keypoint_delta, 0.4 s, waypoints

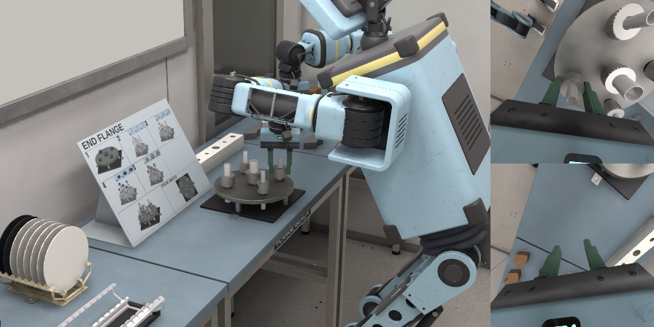R 134 742 2216, 0 100 -1, -95 -1 -31, 44. L 95 822 1992, 0 100 0, -100 0 7, 39. Base. Camera 908, 0 37 93, 100 1 0

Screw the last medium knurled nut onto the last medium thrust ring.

R500500500 L501502500528500536471500464 B500500500
